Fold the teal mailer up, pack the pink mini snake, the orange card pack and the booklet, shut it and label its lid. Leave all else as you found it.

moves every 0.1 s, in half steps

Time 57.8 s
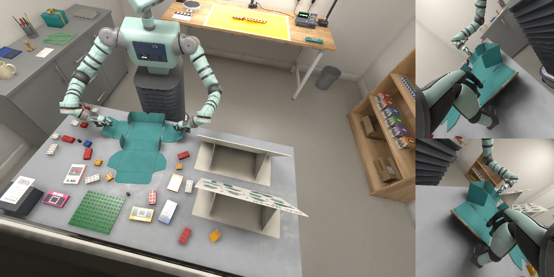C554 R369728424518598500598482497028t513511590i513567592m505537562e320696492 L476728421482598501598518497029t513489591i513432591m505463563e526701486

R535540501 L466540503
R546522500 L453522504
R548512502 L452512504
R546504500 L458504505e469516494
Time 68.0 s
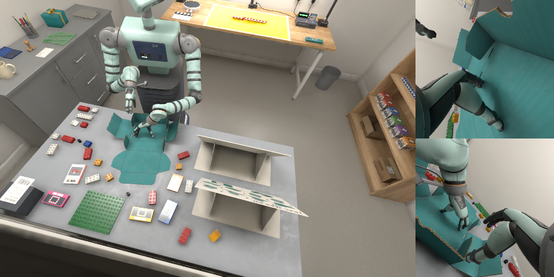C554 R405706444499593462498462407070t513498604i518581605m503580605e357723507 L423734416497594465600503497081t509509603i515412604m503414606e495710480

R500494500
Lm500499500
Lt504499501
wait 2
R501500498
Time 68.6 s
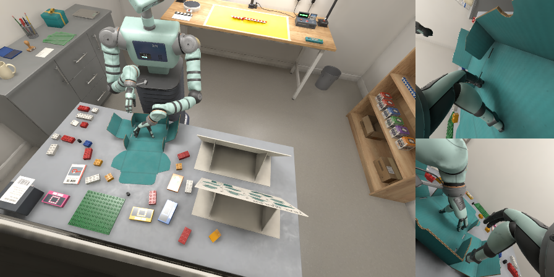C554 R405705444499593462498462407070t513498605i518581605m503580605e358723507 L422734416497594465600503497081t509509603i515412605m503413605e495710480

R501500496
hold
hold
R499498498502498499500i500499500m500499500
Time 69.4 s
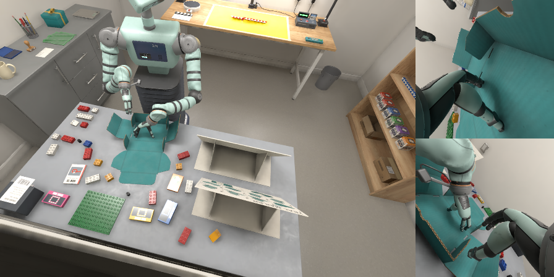C554 R403705440502596473523473406051t513506605i518570605m503570605e350719501 L422734416497594465600503497081t509509603i515412605m503413605e495710480

R480492472521450509500t500510500i500490500m500489500
R480492472521452509500t500510500i500495500m500495500
R482494470519452509500t500501500i500499500m500499500
R483494467519450509500t500507499i500493499m500496499
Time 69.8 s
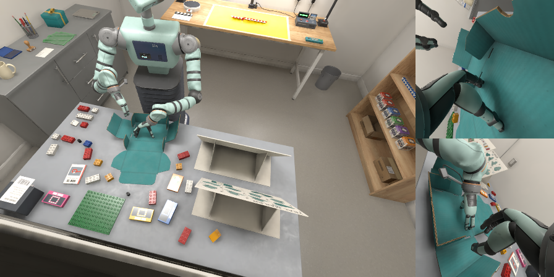C554 R398704434502599489558490419034t513516605i518562605m503562605e341710492 L422734416497594465600503497081t509509603i515412605m503413605e495710480

R486494462517450510500t500501500i500498500m500498500
R488494455513450511500t500507499i500496500m500497500e500456452
R493494448508450514500t501518495i500490497m500494498e515458448
R496494439504450515500t500501500i500501500m500501500e523454446
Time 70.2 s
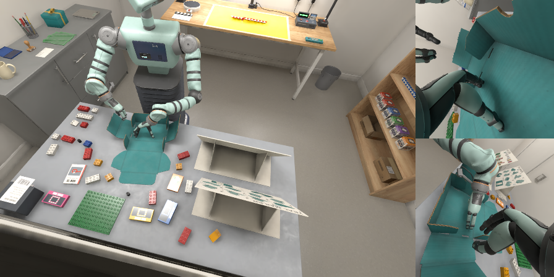C554 R395703424494600499585504447021t513523604i518556605m503558605e340700481 L422734416497594465600503497081t509509603i515412605m503413605e495710480

R497494435500450516500m500502501e533450446
R499496432498450517500m500503501e542448448
R503502431498452517500e551448449
R508510434498458515500
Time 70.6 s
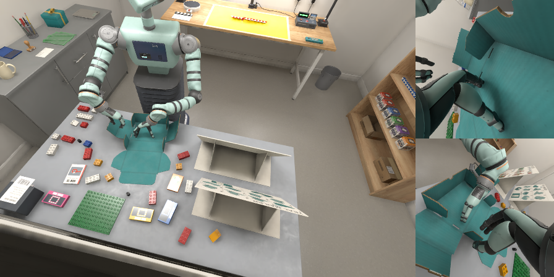C554 R395703409483599495597516483027t513520604i518559605m503559605e349688469 L422734416497594465600503497081t509509603i515412605m503413605e495710480

R514518449499470511500
R518524464498484507500
R519526477497494503500
R518526483
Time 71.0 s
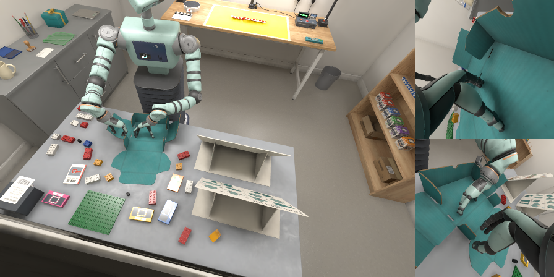C554 R398707400480598492598520498027t513520605i518559605m503559605e358683464 L422734416497594465600503497081t509509603i515412605m503413605e495710480

R518526483
R517522485
R510512491
R503504497
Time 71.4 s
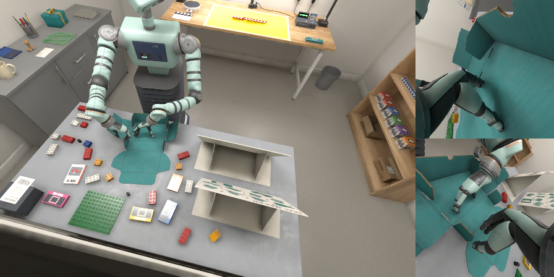C554 R401712397479597492598520498027t513520605i518559605m503559605e362682463 L422734416497594465600503497081t509509603i515412605m503413605e495710480

hold
hold
R500508500t500502500i500498500m500497500 L504502499
R500518500t500505499m500499500 L508490500501502498500
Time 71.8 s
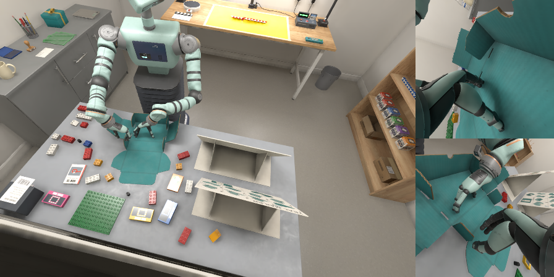C554 R401713397479597491598520498027t513520605i518559605m503559605e362683464 L423734416497594465600502497081t510509604i516412605m503413605e495710480

R501522502t501513497i500493498m500497499 L524488498
R502520506t500502500i500499500m500499500 L536492497
R502518508500502500500t501507498i500495499m500497499 L529502501t500501500i501498500m500499500
R502520506t499494501i500502501m500500501 L515512502
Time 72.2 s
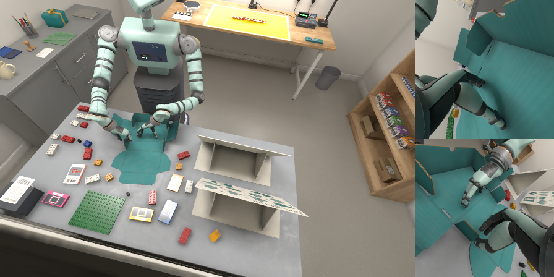C554 R401719397479598492598521497016t513527603i518555605m504556605e362685465 L428733415497594465600502496081t513508604i517414605m503412605e499710480

R501520504 L504518501
R501520502 L502526499
R500514500 L502526499502500499500t502501500i502500500
Lt504501500
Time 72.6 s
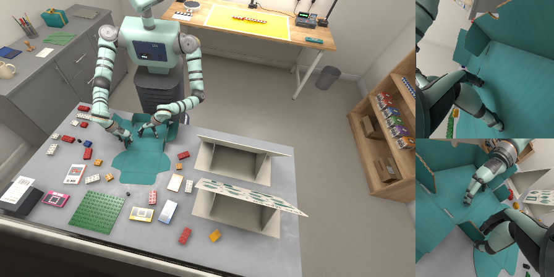C554 R402723398479598492598520497022t512522604i518556605m503557606e363686466 L429734416497594465600502497081t509509603i514412604m503412606e499710481

Lt506501500
hold
Lt508500501
Li505501501
Rt500504500i500496500m500494499 Lt509499501
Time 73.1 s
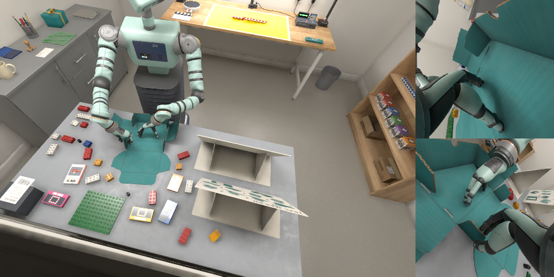C554 R402723398479598492598520497022t512522604i518556605m503557606e363686465 L429734416496594465600502497081t509510603i515411604m503412605e499710480

Lt510499501
Ri500495500m500495500 Lt510499501i506501501
Rt500503500i500495500m500496500 Lt511499501
Rt500503500i500495500m500496500 Li506501500
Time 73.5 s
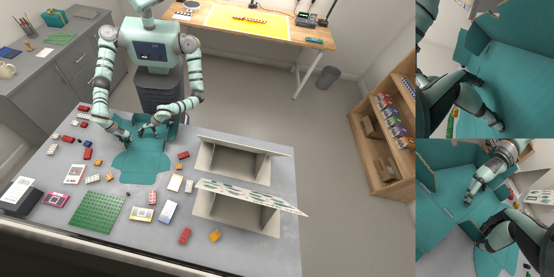C554 R401723397479598492598520497012t512526604i518551605m503551605e363686465 L429734415497594465600502497081t510510603i516412604m503412605e499710480

Ri500495500m500495500 Lt511498501i507501501
Rt500503500i500495500m500495500 Lt512498501
Rt500503500i500495500m500495500 Li507501500
Rt500503501i500495500m500495500 Lt512498501i507502501
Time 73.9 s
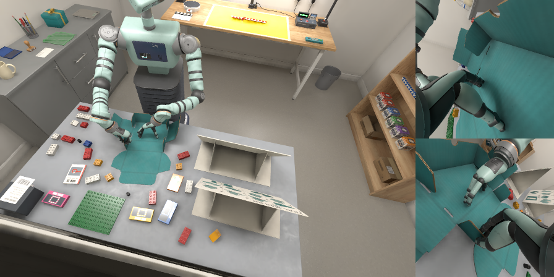C554 R401723397479598492598520497003t513529604i518545606m503545605e363686465 L429734415497594465600502497081t511510603i516411604m503412605e499710480

Rt500504501 Lt513498501
Rt500504498i500496498m500499499 Li507503501
Rt502515494i499491495m500497497
Rt503523488i498486492m501493495 Lt513497501i508503501
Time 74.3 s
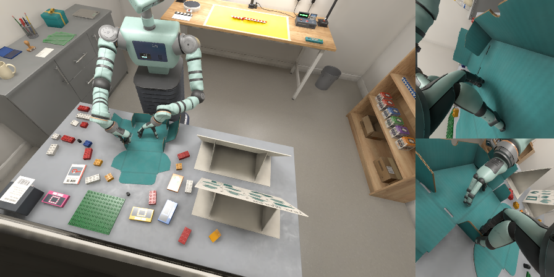C554 R401723397479598492598520497000t513531604i518543605m503543605e363686465 L429734415497594465600502497081t511510603i517411604m503412605e499710480

Rt503525488i498484492m501492496 Lt514497501
Li507504501
Li507504501
Li507505501
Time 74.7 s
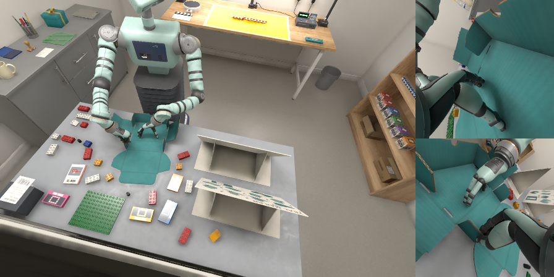C554 R402723397480598492598520497000t513532604i518542605m505542605e363686465 L429734415497594465600502497081t512510603i518411604m503412605e499710480

Lt514497501i507506502
Li507507502
Li507509503
Lt514496501i506510503
Lt515496501i506511503
Li506512503
Lt515495501i506513503
hold
Li506514503
R499498502 Lt515494501
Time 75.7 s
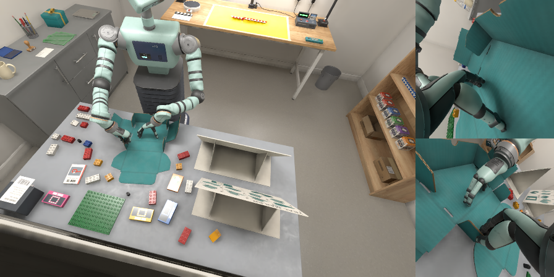C554 R401723397480598492598520497000t513532604i518542605m505542605e363686466 L428734415496594465600503496081t512511603i518412605m503412605e499710480

R500490515494500502500 Li505515503
R501482527490498503500 Lt515493501
R501482535488498501500 Li505516503
R501486537488498501500 Lt516492502i504515503
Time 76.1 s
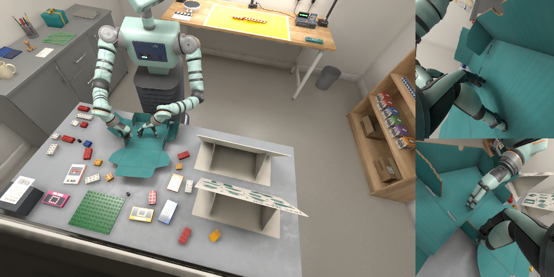C554 R402720403479596483598521496000t513532604i518542605m505542605e358692469 L428734415495594465600503496081t515512603i520413605m503412605e499710480

R502488539490496501500 Lt514491502
R502492539490496501500
R502498539490498501500 Lt512490502
R502502539490498501500e487534530 Lt511490503i501515503
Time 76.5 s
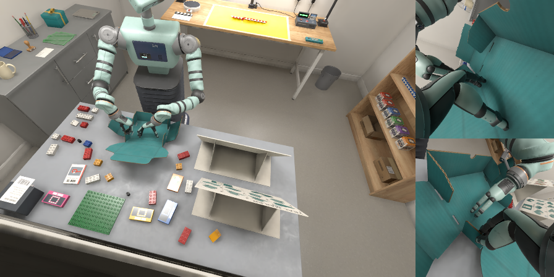C554 R402719411479594474598521496000t513532604i518542605m505541604e353699475 L428733416495594466600503496081t516511603i521413605m503412605e499710480

R501508537490496501500 Lt510490503i500515503
R501516537492496500500 Lt509489503
R500522533492498500500 Lt508489503i499515503
R501526527492498500500t504525488m499495498 Lt508489503
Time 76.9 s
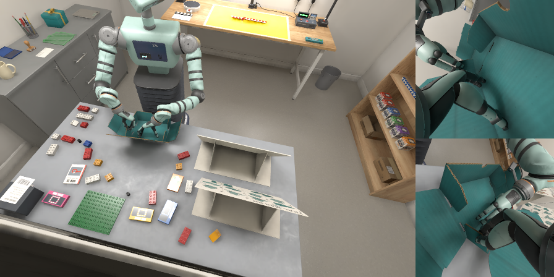C554 R402720419480591464598520496000t513531604i518541605m505541604e350706483 L429734416495594466600503496081t516511603i520413605m503412605e499710480

R499526521494498502500 Lt507489503i499515503
R499526513496498501500 Li499515503
R499520502 L502528493t507489503
Lt507488503i499515503
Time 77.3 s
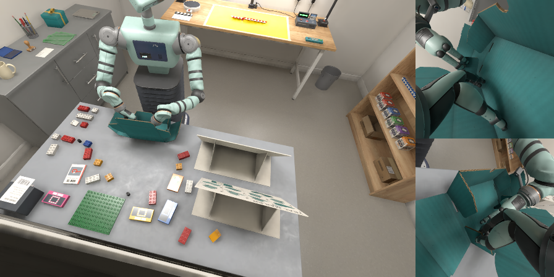C554 R402723423480590461598520497000t514531604i518541605m503541604e349710487 L429734416496594465600503496081t514511603i519413605m503412605e499710480

hold
Lt507488503
L502522493t507490502i499512502m500498499
L510494506507496496500t506497498i499504501m500492496
L516460521514494496500t506504495i499496499m500487493
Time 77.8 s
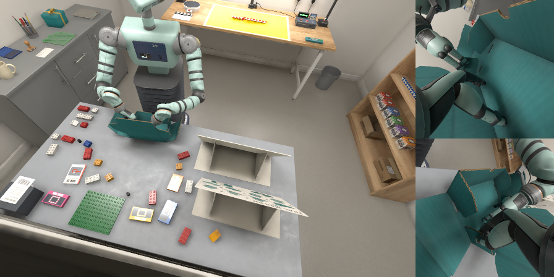C554 R402723422480590461598520497000t514531604i518541605m503541604e349710487 L430732418498595469600501497081t518506604i517418606m503407603e500709480

Rt502525488i498485492m501494497 L518432530516484498500t503518489i500480491m500483489e522482488
L524426535518474499500t495523487i500479488m500489491
L525438533519460501500t494517490i500485490m500490492
L527454524519450501500t497508493i501488490
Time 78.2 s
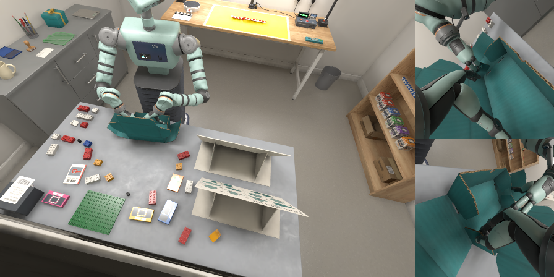C554 R402723421480590461598520497000t514531604i518541605m504541604e349710487 L435719424503598480599501517081t515528592i517397596m503393593e506706478

L530466519517446502500t498503497
L529472517515444502500e519496508
L527478518513444503500e513500509
L527484518511444503500e515500509
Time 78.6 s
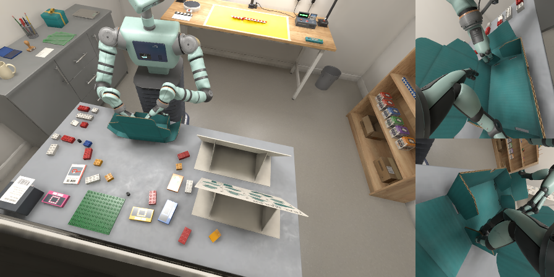C554 R402723422480590461598520497000t514531604i518541605m504541604e349710488 L442713429506600495580498560081t513531589i518390589m503390591e511704479

L527490516507444504500e513502509
L524496514505444503500e509506510
L524502514505444503500e504508509
L524504512505444503500e501510510
